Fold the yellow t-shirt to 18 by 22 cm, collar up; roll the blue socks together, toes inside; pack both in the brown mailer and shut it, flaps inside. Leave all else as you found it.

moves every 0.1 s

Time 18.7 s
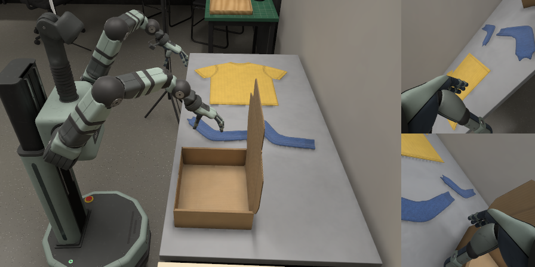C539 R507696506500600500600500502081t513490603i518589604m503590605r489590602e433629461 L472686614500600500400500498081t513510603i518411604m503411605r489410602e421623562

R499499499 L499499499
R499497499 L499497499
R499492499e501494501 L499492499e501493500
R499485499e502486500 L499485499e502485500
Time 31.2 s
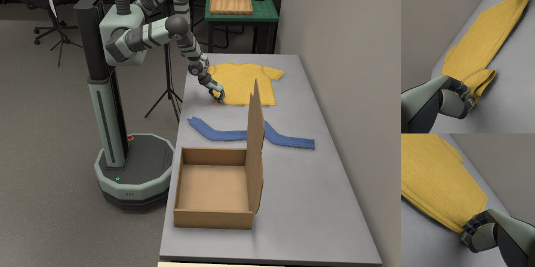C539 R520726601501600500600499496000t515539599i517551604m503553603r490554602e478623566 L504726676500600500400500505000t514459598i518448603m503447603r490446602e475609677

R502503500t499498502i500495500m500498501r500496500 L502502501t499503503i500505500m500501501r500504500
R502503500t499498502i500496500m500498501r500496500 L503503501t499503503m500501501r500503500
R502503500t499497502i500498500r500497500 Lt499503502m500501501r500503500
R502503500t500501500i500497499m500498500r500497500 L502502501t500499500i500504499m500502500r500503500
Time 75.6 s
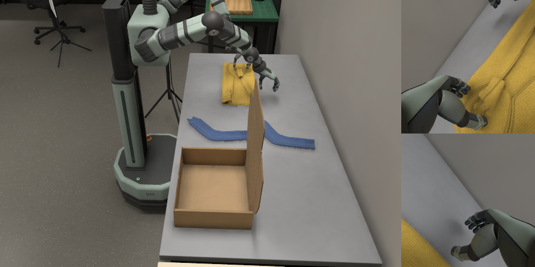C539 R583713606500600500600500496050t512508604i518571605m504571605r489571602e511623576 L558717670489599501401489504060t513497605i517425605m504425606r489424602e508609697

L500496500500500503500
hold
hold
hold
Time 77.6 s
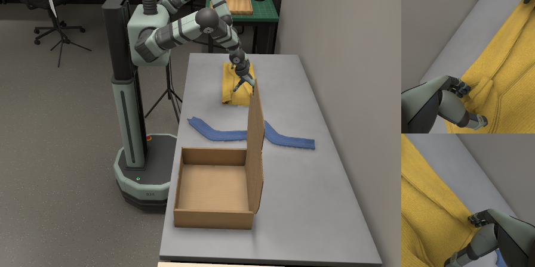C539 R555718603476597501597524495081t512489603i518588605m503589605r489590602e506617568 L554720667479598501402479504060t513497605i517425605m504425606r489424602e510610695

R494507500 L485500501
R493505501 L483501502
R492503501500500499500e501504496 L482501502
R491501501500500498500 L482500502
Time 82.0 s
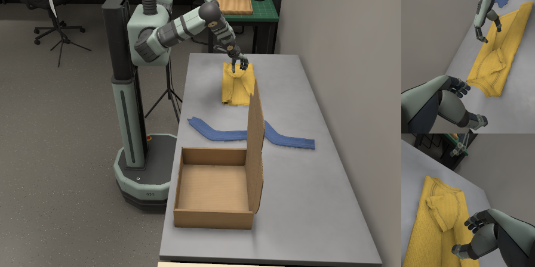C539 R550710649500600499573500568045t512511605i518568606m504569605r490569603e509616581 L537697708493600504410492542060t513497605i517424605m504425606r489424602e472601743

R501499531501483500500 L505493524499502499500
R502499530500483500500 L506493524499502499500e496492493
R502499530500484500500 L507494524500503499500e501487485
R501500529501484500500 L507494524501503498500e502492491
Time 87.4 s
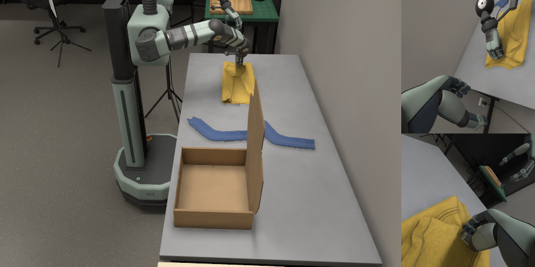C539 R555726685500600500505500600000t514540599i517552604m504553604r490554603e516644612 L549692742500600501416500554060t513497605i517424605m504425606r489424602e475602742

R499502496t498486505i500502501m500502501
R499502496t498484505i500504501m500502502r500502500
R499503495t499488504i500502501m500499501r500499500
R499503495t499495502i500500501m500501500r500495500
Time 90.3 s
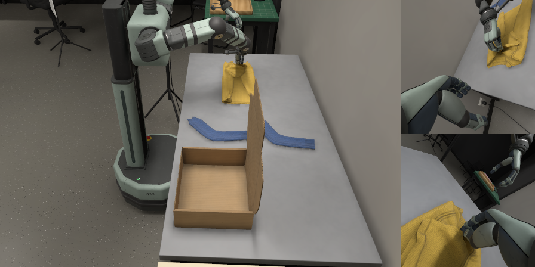C539 R554719681500600508505492600000t513545599i519548605m504549605r490544602e517638604 L549692742500600501416500554060t513497605i517424605m504425606r489424602e475602742

R500493498
R499496499501500500500
Rm500488494
hold
Ri498477488
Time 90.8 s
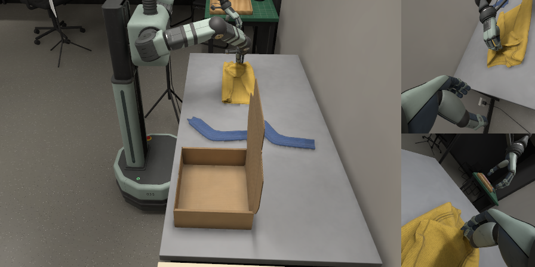C539 R554718681500600510504490599000t512546599i518547605m504549605r490543602e517638603 L549692742500600501416500554060t513497605i517424605m504425606r489424602e475602742

Rt506523483r500499500
hold
R499500498
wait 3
R500499502
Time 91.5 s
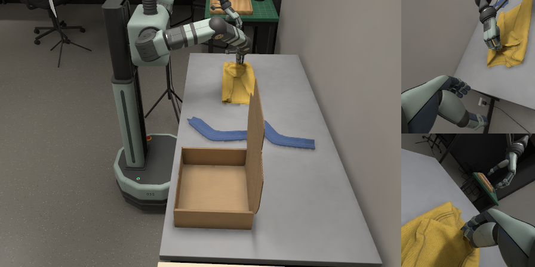C539 R554718680500600510504490599000t512546599i518547605m503549605r490543602e517638602 L549692742500600501416500554060t513497605i517424605m504425606r489424602e475602742

R501500505499500500500
R503501508498500500500
R503502509498500500500
R503503508498500499500
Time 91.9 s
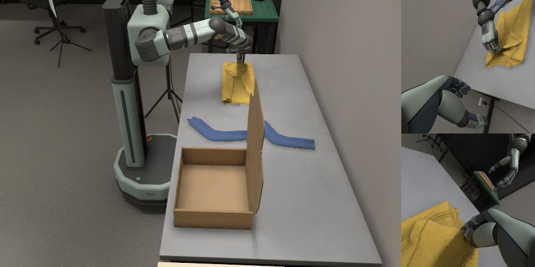C539 R556719684500600507505493600000t512546599i518547605m503549605r490543602e516640607 L549692742500600501416500554060t513497605i517424605m504425606r489424602e475602742

R504503508497500499500
R504504507497500500500
R503505506497500500500
R503505505497500500500
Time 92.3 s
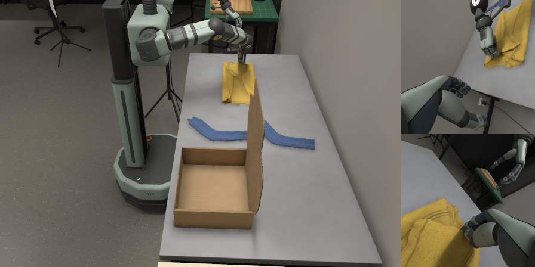C539 R558720687500600504505496600000t512546599i518547605m503549605r490543602e515643613 L549692742500600501416500554060t513497605i517424605m504425606r489424602e475602742

R502504504497500500500t506522484
Rt504511493i499486493m500495496r499506500
Rt501486504i500504499m500507500r500513501
R500499498t500468506i500516500m500515500r500521500
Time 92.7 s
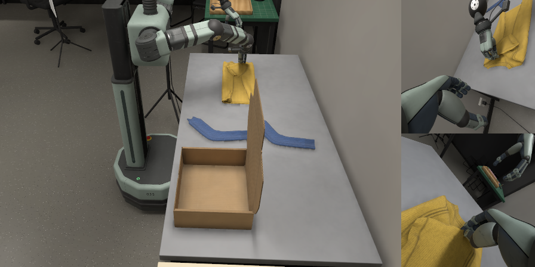C539 R559722688500600500505500600000t512546599i519549605m503550605r489548603e514645616 L549692742500600501416500554060t513497605i517424605m504425606r489424602e475602742

Rt501465506i499518500m501517501
Rt501471503i499516500r500511499
Rt500489500i499506500m500505500r500505499
Rt500498500i500501500
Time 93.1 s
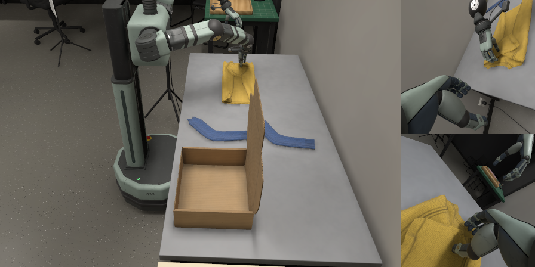C539 R559722688500600500505500600043t513511605i517567605m504566606r489565602e514646616 L549692742500600501416500554060t513497605i517424605m504425606r489424602e475602742

hold
Rr500501500
R498497499
R498489498
R498480498
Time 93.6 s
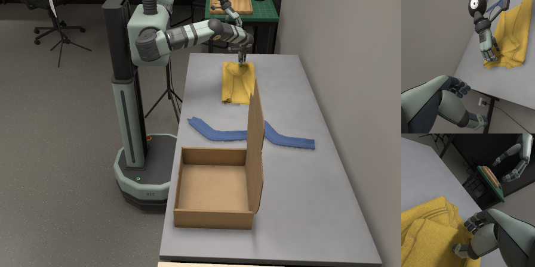C539 R559721688500600500505500600041t513513605i518566605m503566605r489566602e514644615 L549692742500600501416500554060t513497605i517424605m504425606r489424602e475602742

R497480496
R496484493
R495489486
R494492478
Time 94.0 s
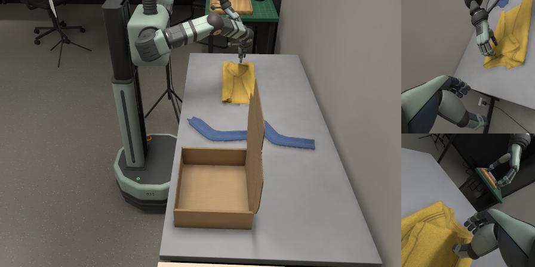C539 R558713685500600500505500600041t513513605i518566605m503566605r489566602e514637611 L549692742500600500416500554060t513497605i517424605m504425606r489424602e475602742

R492493468
R491494460
R490495453e500482462
R489496450e498484459
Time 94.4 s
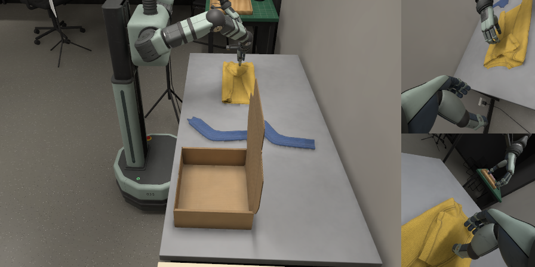C539 R554711669500600500505500600041t513513605i518566605m503566605r489566602e515628597 L549692742500600500416500554060t513497605i517424605m504425606r489424602e475602742

R490497451e496487462
R491499453
R491501457
R493502461
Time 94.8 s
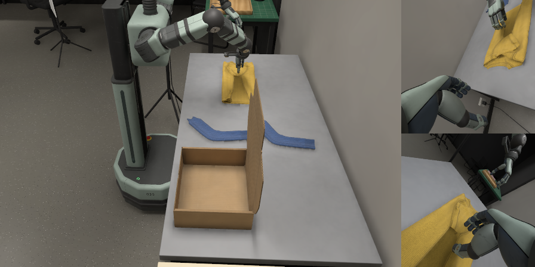C539 R551711649500600500504500600041t513513605i518566605m503566605r489566602e512622581 L549692742500600501416500554060t513497605i517424605m504425606r489424602e475602742

R494505464
R494507465
R495508468
R496508471
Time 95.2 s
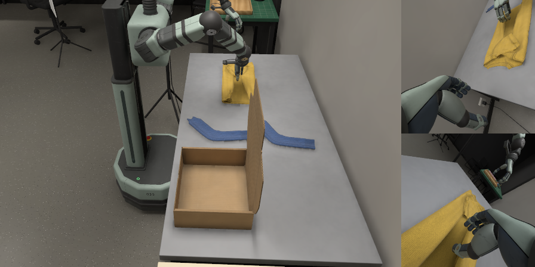C539 R548714634500600500504500600041t513513605i518566605m503566605r489566602e509621572 L549692742500600501416500554060t513497605i517424605m504425606r489424602e475602742

R496508475
R496507479
R498504488
hold
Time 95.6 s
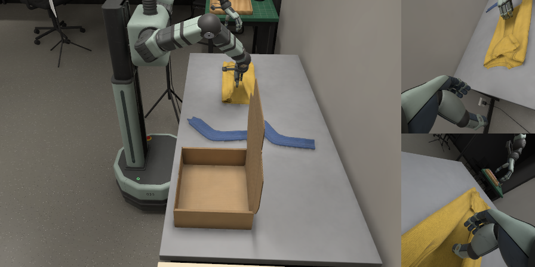C539 R547717625500600500504500600041t513513605i518566605m503566605r489566602e508622567 L549692742500600501416500554060t513497605i517424605m504425606r489424602e475602742

R499499499
hold
hold
hold
R500503497
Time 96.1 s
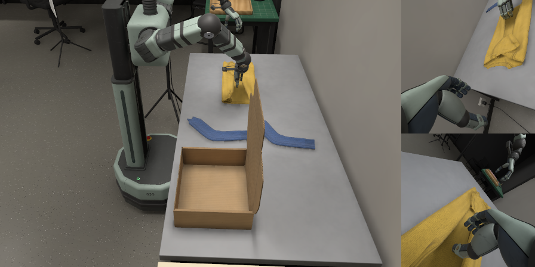C539 R547717625500600500504500600041t513513605i518566605m503566605r489566602e508622567 L549692742500600501416500554060t513497605i517424605m504425606r489424602e475602742

R501510494500501500500
R501514494
R500514496
R499513498
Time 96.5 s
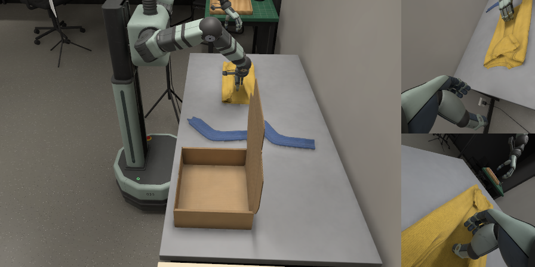C539 R548721624500600500505500600041t513513605i518566605m503566605r489566602e510625566 L549692742500600501416500554060t513497605i517424605m504425606r489424602e475602742

R499510499
R499506500
R499503500
R499502499
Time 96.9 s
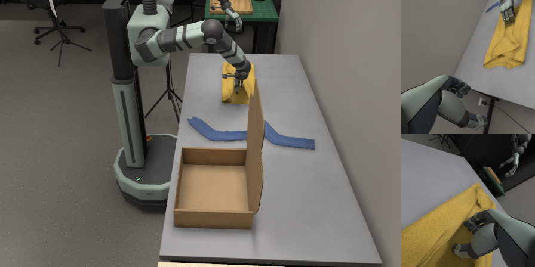C539 R548725623500600500505500600041t513513605i518566605m503566605r489566602e511628567 L549692742500600501416500554060t513497605i517424605m504425606r489424602e475602742

R499502499
R499502499
hold
R499501501
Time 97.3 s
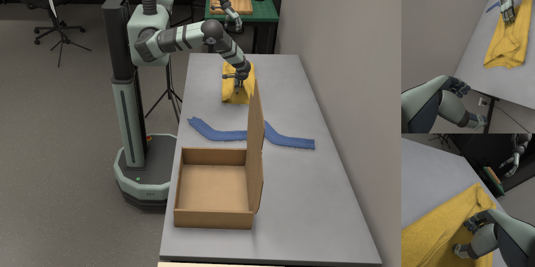C539 R548726624500600500505500600041t513512605i518566605m503566605r489566602e511628567 L549692742500600501416500554060t513497605i517424605m504425606r489424602e475602742

R499501503
R499501507
R499501509t500502499
R499501511
